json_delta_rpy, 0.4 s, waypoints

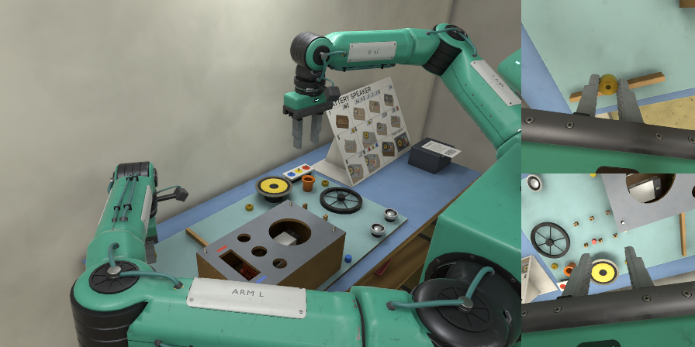R 541 -39 310, -1 0 -100, 16 99 0, 43. L 690 329 83, 0 0 -100, -90 44 -1, 23. Base. Camera 15 618 716, 62 -59 -51, -69 -72 0

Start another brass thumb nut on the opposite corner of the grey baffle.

{"right": {"position": {"x": 111.5, "y": 6.4, "z": -120.1}, "rotation": {"roll": 0.1, "pitch": -0.5, "yaw": -23.7}}, "left": {"position": {"x": -137.4, "y": -32.6, "z": 87.3}, "rotation": {"roll": -0.1, "pitch": 0.4, "yaw": 11.2}, "grip": 0.00}, "base": {"forward": -0.1, "left": 0.1, "turn_left": 0.0}}
